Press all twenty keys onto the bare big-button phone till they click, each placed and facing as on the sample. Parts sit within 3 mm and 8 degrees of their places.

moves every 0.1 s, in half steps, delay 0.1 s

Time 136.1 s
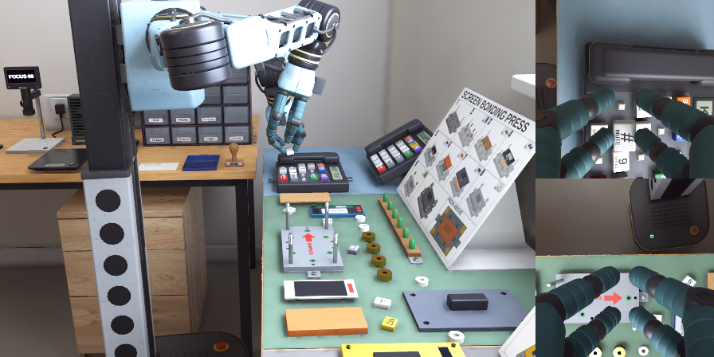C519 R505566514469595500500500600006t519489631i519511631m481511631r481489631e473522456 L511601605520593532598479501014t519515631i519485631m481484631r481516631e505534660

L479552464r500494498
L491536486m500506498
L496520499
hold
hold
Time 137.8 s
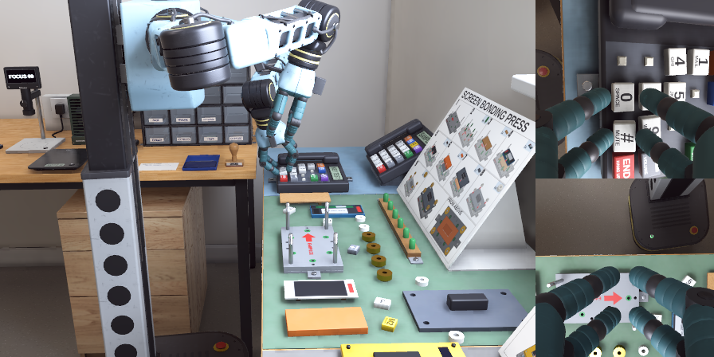C519 R505566514469595500500500600006t519489631i519511631m481511631r481489631e473522456 L508610598525592531597475499028t519522631i519478631m481482630r481518630e505538654

Lm500495500r500505501
L498498502m500497501r500503502
L498486502
L502470508500504500500r500501501
L516450535499522504500
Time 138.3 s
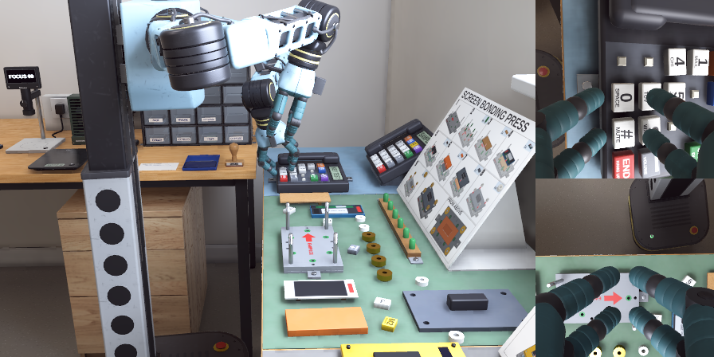C519 R505566514469595500500500600006t519489631i519511631m481511631r481489631e473522456 L508610598524592531597475499031t519524631i519477631m481477631r481523631e505538654

L538436567500544508500
L558444602502566510500
L573464623505580511500
R497498503 L578484634507590513500
L582492635507594513500e404450627
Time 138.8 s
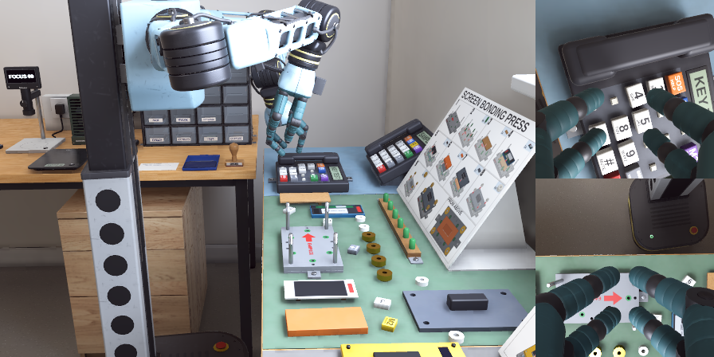C519 R505566514469595500500500600006t519489631i519511631m481511631r481489631e473522456 L518600614529593521591480464031t519524631i519477631m481477631r481523631e497525678

L582496635509596512500e400460609
L582496633510596510500e405468587
L580498634512596508500
L577502632513596505500
L574520627515594503500
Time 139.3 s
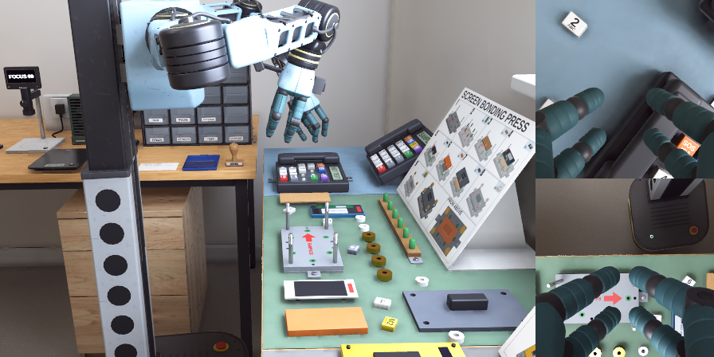C519 R505566514469595500500500600006t519489631i519511631m481511631r481489631e473521456 L535599641530595507550491414031t519524631i519477631m481477631r481523631e478519697

L568542618515588501500
L551576591512570499500
L535602562508548500500
L516596533506526499500
L505572513e514538491
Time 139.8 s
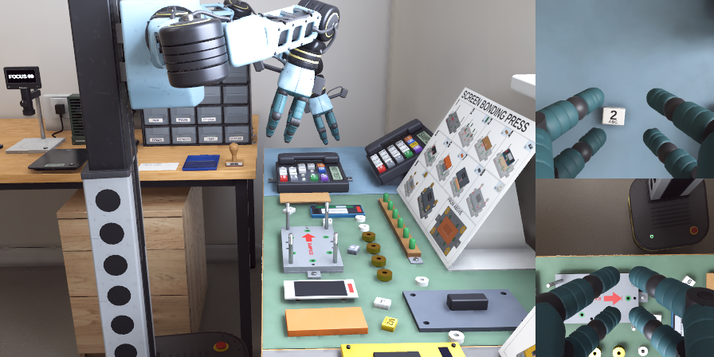C519 R505566514469595500500500600006t519489631i519511631m481511631r481489631e473521456 L547609660530595499504498400031t519524631i519477631m481477631r481523631e474522699

L498540502
hold
hold
hold
hold
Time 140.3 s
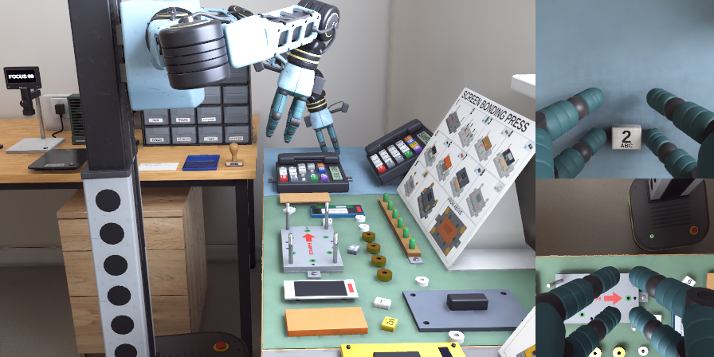C519 R505566514469595500500500600006t519489631i519511631m481511631r481489631e473522456 L548619662531595499499500400031t519524631i519477631m481477631r481523631e476527698

L497500497t500496500i500504500m500505500r500495500
L497500495
Li500504500
Lt500500501i500501500m500502499
Lt500499500i500503499m500503499r500497499
Lt500498500m500504499r500496499
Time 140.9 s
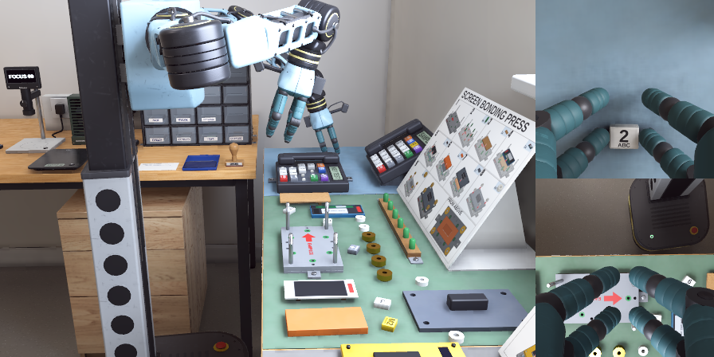C519 R505566514469595500500500600006t519489631i519511631m481511631r481489631e473522456 L547619661531595499498500400024t519521631i519481631m481480631r481519631e476527698

Lm500504499
hold
L498492500i500501500
L498482500
L498452490
L491416471502500500500
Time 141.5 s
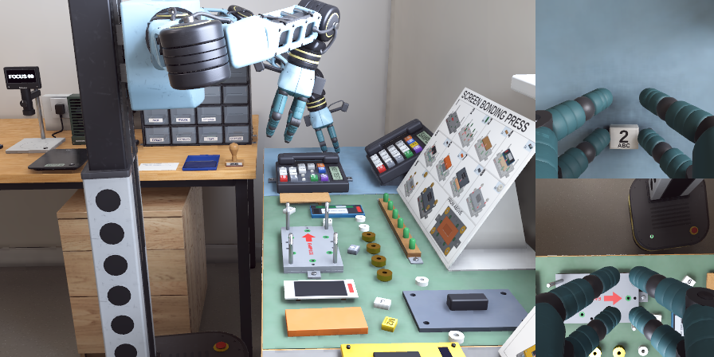C519 R505566514469595500500500600006t519489631i519511631m481511631r481489631e473522456 L547616661531595499499500400019t519518631i519483630m481480631r481519631e475526699

L484396440506500501500
L474402405511500502500
L467428374515498501500e559466460
L463456357516498500500e582474438
L463478346516498500500e600480416
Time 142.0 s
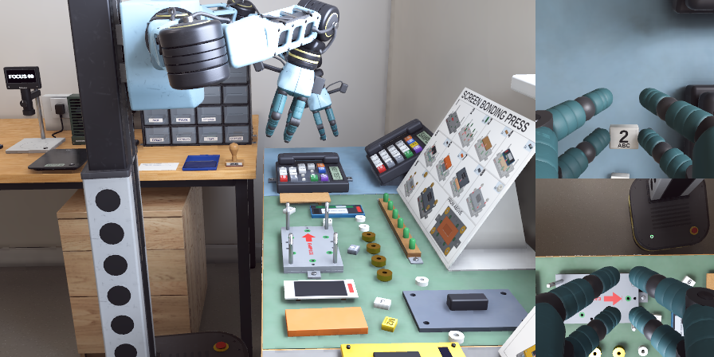C519 R505566514469595500500500600006t519489631i519511631m481511631r481489631e473522456 L543600642531595506499507400019t519518631i519483630m481480631r481519631e481519694

L461492345516500500500
L460502343516500500500
L459512345516500500500
L462528361514498499500
L468548386510498500500
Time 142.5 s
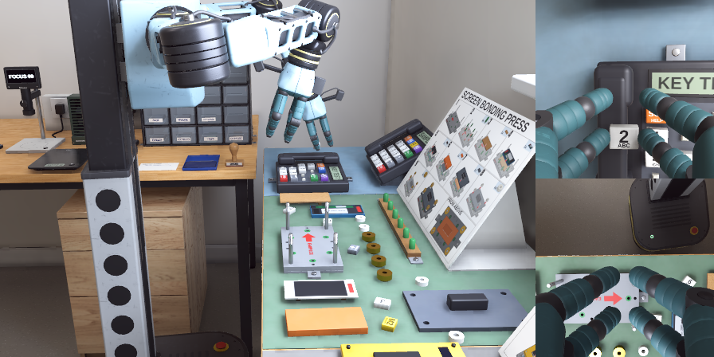C519 R505566514469595500500500600006t519489631i519511631m481511631r481489631e473521456 L535600611530594518500519402019t519518631i519483630m481480631r481519631e501520670

L478558423506500499500
L486552458
L493536485
L496518499500500500500
hold
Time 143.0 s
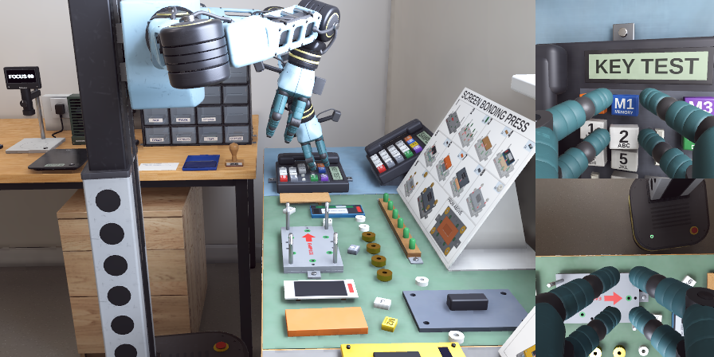C519 R505566514469595500500500600006t519489631i519511631m481511631r481489631e473521456 L533609601531593521500522402019t519518631i519483630m481480631r481519631e506526659

hold
L498500500
hold
hold
L497502503497500497500
L497504503497500495500
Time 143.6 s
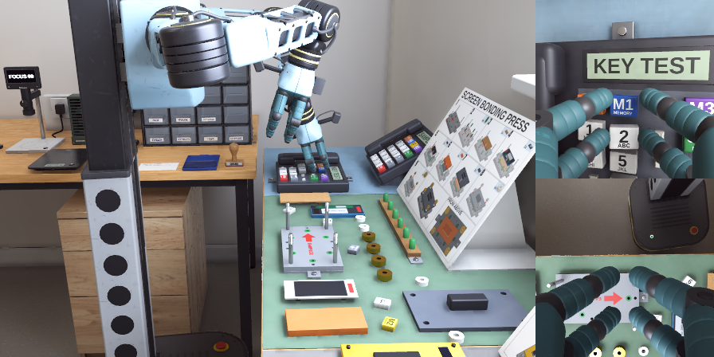C519 R505566514469595500500500600006t519489631i519511631m481511631r481489631e473521456 L533610601531593521500522402019t519518631i519483630m481480631r481519631e506527658

hold
hold
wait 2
L498500500500500498500r500498499
Lt500502500i500497501m500501500r500501500
Lt500504500i500494501m500497500r500504500
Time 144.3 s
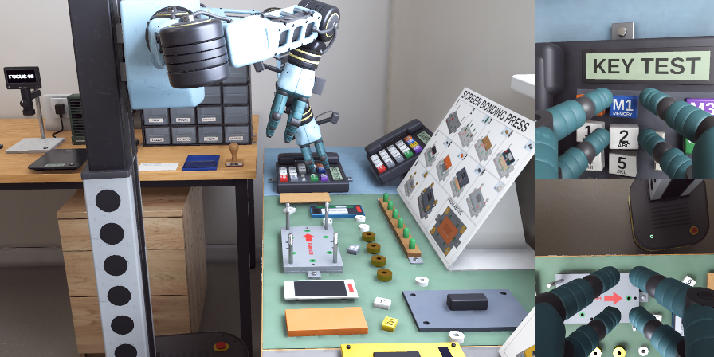C519 R505566514469595500500500600006t519489631i519511631m481511631r481489631e473521456 L533610601533592520501521402019t519519631i519483630m481480631r481519631e506527659

Lt500505500i500493501m500496500r500504500
Lm500496500r500504500
L498496502
L498486502i500499500r500504500
L498474492500506500500
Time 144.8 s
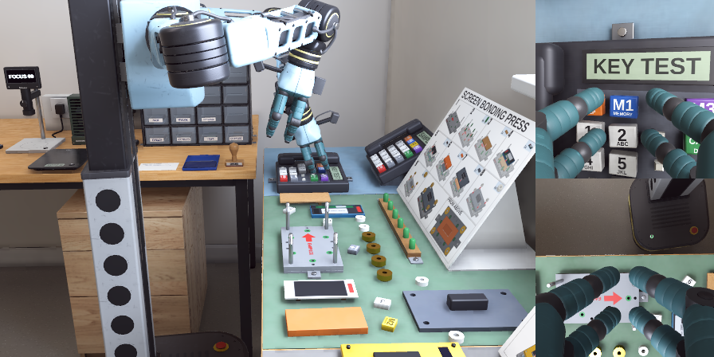C519 R505566514469595500500500600006t519489631i519511631m481511631r481489631e473521456 L533610601533592520501521402031t519524631i519477631m481477631r481522631e506527659

L499474449496534499500e507480478
L498482400491568496500r500500501
L497492361487594495500r500499500
L497494345485606495500
L497496341483608498500
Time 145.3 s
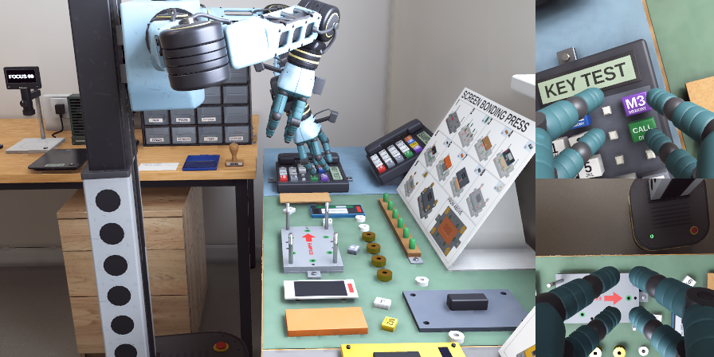C519 R505566514469595500500500600006t519489631i519511631m481511631r481489631e473522456 L533607585539592503467517407031t519524631i519477631m481476631r481524631e507524654

L496496339482610500500
L496496337480612502500
L498498336479614507500
L500502336479614509500
L502510339482612510500
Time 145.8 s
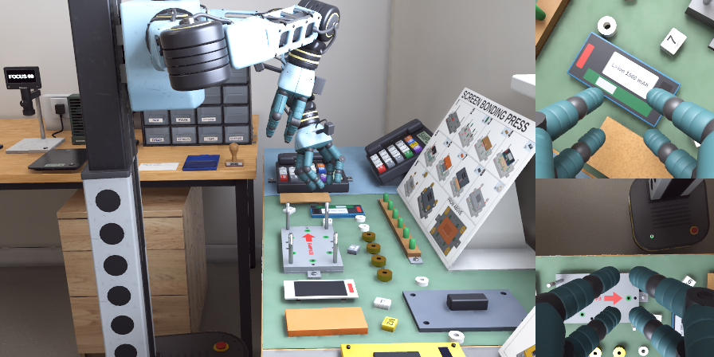C519 R505566514469595500500500600006t519489631i519511631m481511631r481489631e473522456 L532607548520591464407506463031t519524631i519477631m481476631r481524631e508528638

L499532363483594508500
L499550396487574507500
L494548440491544504500
L496530472
hold
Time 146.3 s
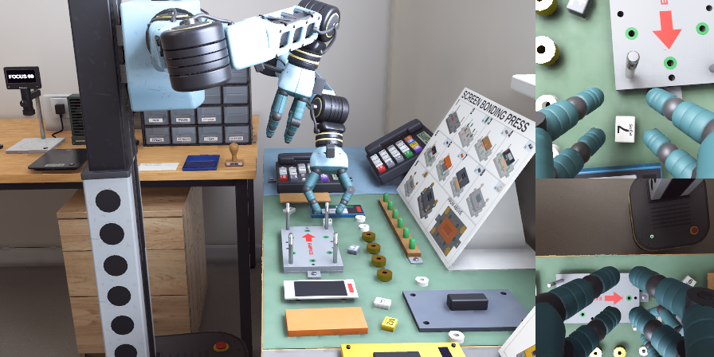C519 R505566514469595500500500600006t519489631i519511631m481511631r481489631e473522457 L531614528495589454400499510031t519524631i519477631m481476631r481524631e503542621

hold
hold
hold
L498514502t500499500i500503500m500503500r500497500
L497524503t500498499i500503499m500503499
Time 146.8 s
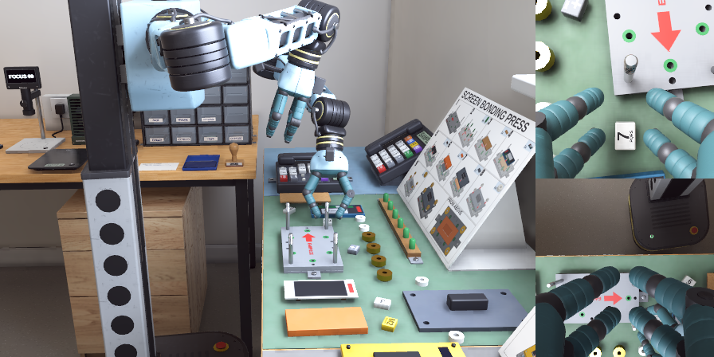C519 R505566514469595500500500600006t519489631i519511631m481511631r481489631e473522457 L531615528495588454401500511031t519524631i519477631m481477631r481523631e502543619

L497524505t500499500m500502500r500498500
L497514503t500498500i500503500m500503500r500498500
Lt500500501i500501500m500501500
Lt500499500i500502500m500503500r500497500
Lt500499500i500502500r500496500
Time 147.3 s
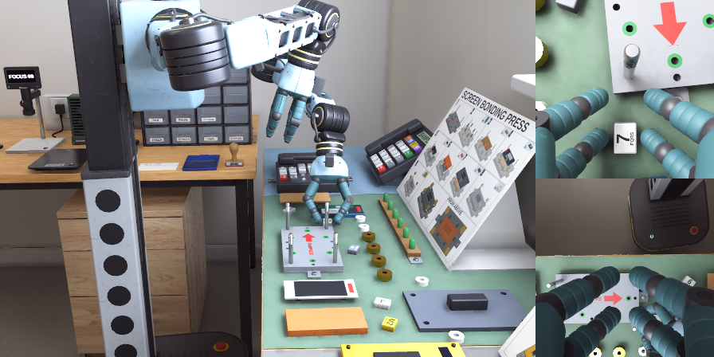C519 R505566514469595500500500600006t519489631i519511631m481511631r481489631e473522457 L531618528495588454401500511026t519522631i519480631m481479631r481521631e501545618

hold
L498502502498498500500t500498500i500502500m500503500
L498500502i500502500r500496499
hold
Lt500498500i500502500m500502500r500496500
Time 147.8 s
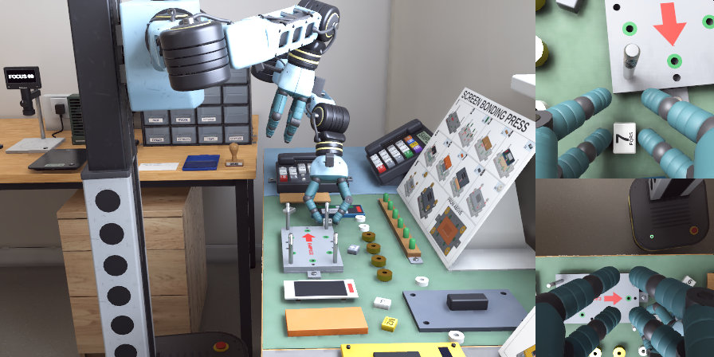C519 R505566514469595500500500600006t519489631i519511631m481511631r481489631e473522457 L531618528495588453401500510021t519520631i519483630m481482631r481518630e501545619

L497500503m500502500r500497500
Li500502500m500502500
Lt500499500m500503500
Lt500499500i500502500r500498500
Lm500504499r500498499
L497498503t500499500m500504499
L497488503t500499500i500501500r500497499
L495474507
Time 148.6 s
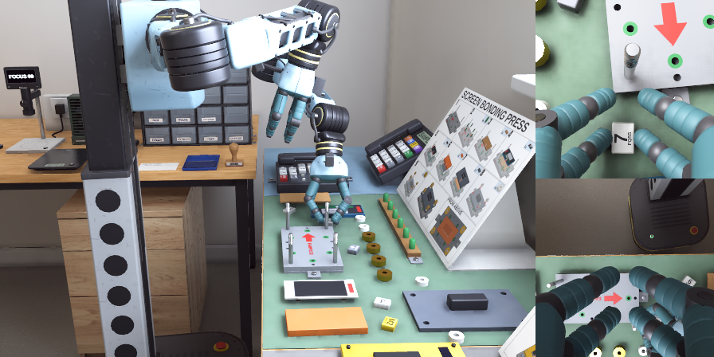C519 R505566514469595500500500600006t519489631i519511631m481511631r481489631e473522457 L531618528495588453401500510015t519517631i519486630m481483631r481515630e502545619

L491446533500498498500
L483428568501498494500
L475432608500496492500
L467450635500496492500
L464472650500494492500
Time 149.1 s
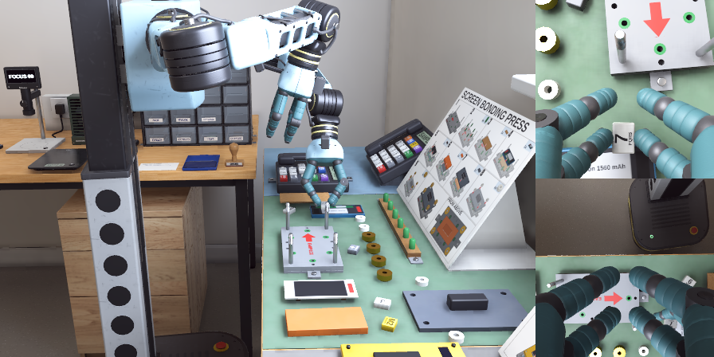C519 R505566514469595500500500600006t519489631i519511631m481511631r481489631e473522456 L529608539499588453400503508014t519517631i519487630m481483631r481515631e508535638

L461486654500494492500
L461494654500494492500
L460498657500496492500e460468640
L462500656500496492500e446470640
L462500656500496492500e432472634
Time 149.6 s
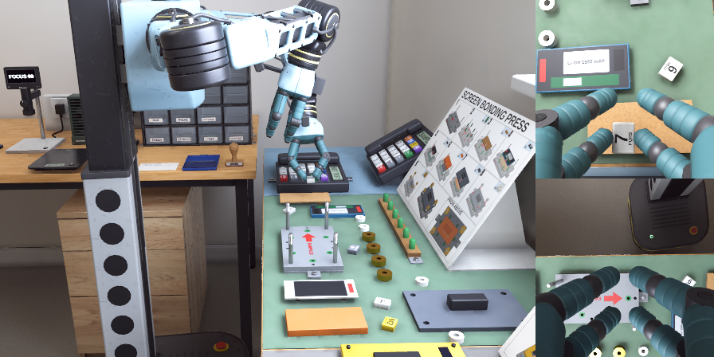C519 R505566514469595500500500600006t519489631i519511631m481511631r481489631e473522456 L523605570507588452401511504014t519517631i519487630m481483631r481515631e502527668

L462502656500494492500
L461502652502494491500
L464506639502496491500
L469510618501496494500
L479518579501498496500
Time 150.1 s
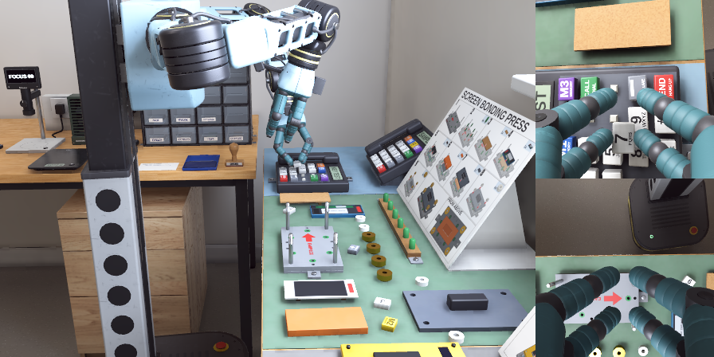C519 R505566514469595500500500600006t519489631i519511631m481511631r481489631e473522456 L516605600515587453402517500014t519517631i519487630m481483631r481515631e484524693

L489524541
hold
hold
L498504500
hold
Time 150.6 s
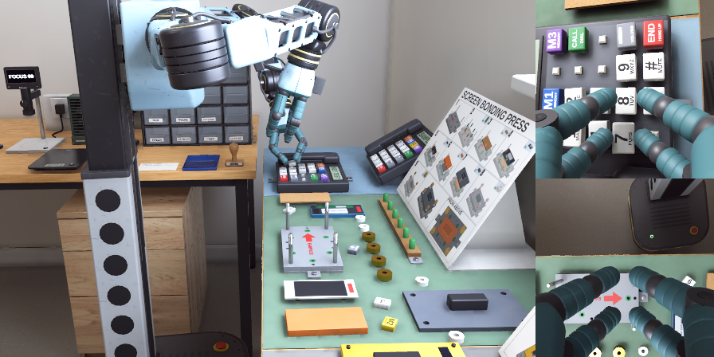C519 R505566514469595500500500600006t519489631i519511631m481511631r481489631e473522456 L515609607517587453402519500014t519517631i519487630m481483631r481515631e480525696

hold
hold
hold
L498500500498500502500
L498502502497498503500
hold
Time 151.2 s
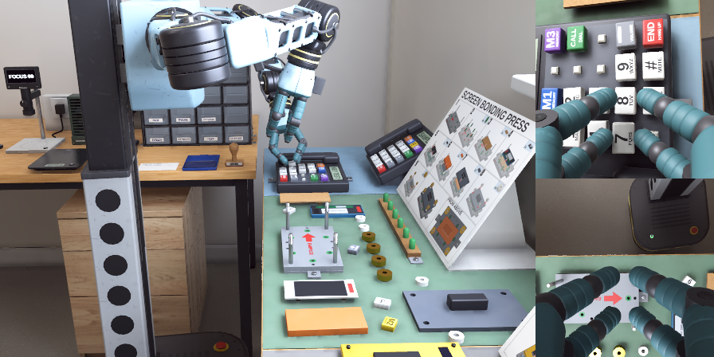C519 R505566514469595500500500600006t519489631i519511631m481511631r481489631e473522456 L514609607516587453402518500014t519517631i519487630m481483631r481515631e480525696

hold
L498500500498500500500
hold
hold
hold
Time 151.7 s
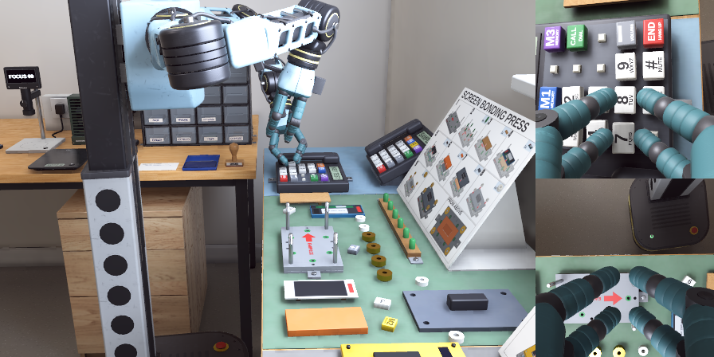C519 R505566514469595500500500600006t519489631i519511631m481511631r481489631e473522456 L514609607516586452401517499014t519517631i519487630m481483631r481515631e479526696

Lr500498500
Lt500502500i500497500m500501500r500501500
Lt500503500i500494500m500497500r500504500
Lt500504500i500493501m500496500r500505500
hold
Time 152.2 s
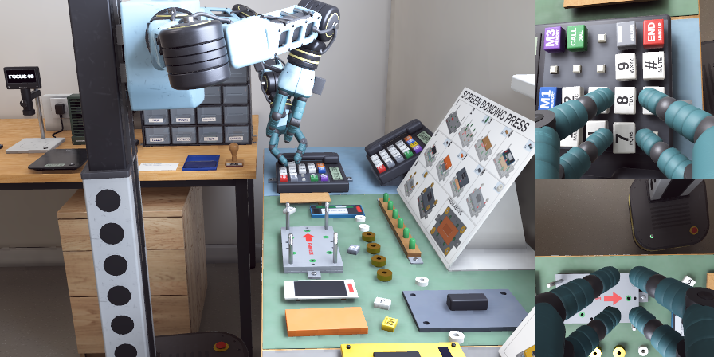C519 R505566514469595500500500600006t519489631i519511631m481511631r481489631e473522456 L514609607516586452401517499021t519519631i519482631m481481631r481518631e479526696

L496498501
L496486501
L498470509
L503450540505502505500e465478524
Re502500500 L507440583512504509500e437472537
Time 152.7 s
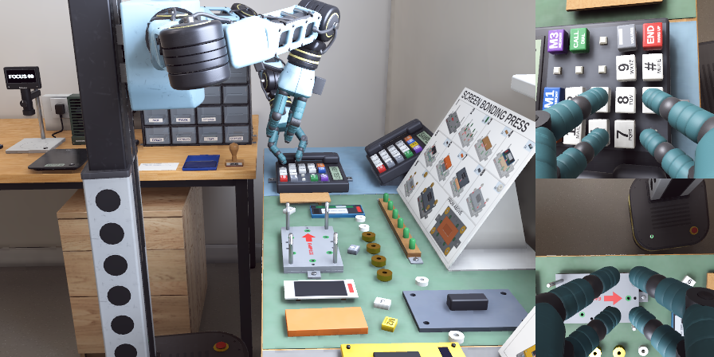C519 R505566514469595500500500600006t519489631i519511631m481511631r481489631e473522456 L515606609515586452401517499025t519521631i519480631m481479631r481521631e477524698

L507450621518506516500
L506472644520508518500
L508504652521508520500
L509536648521508520500
L506576618518508516500
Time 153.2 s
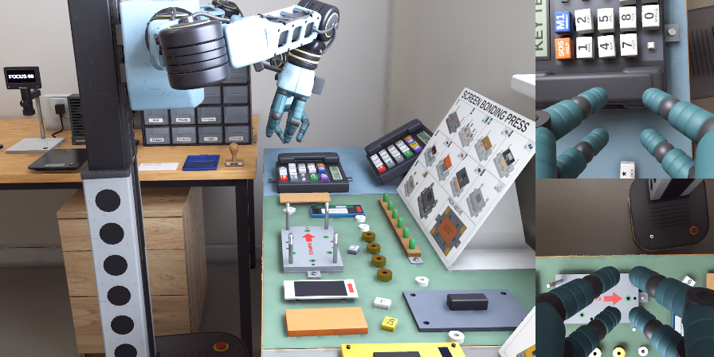C519 R505566514469595500500500600006t519489631i519511631m481511631r481489631e473522456 L517601636503593463400505505025t519521631i519480631m481479631r481521631e463522705

L503606584515506511500
L500600545
L499576521
L497540507
L497518503
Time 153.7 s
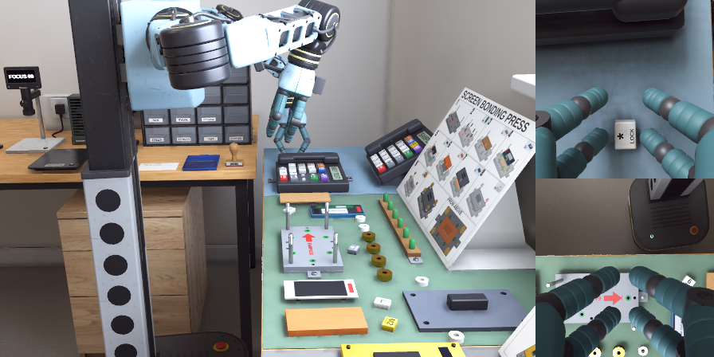C519 R505566514469595500500500600006t519489631i519511631m481511631r481489631e473522456 L517618647497595469400500508025t519521631i519480631m481479631r481521631e466526703

hold
hold
hold
L500500500500496500500t500496500i500505499m500504500r500496500
L500500502500492500500i500505500
Lt500496500i500505500m500504500
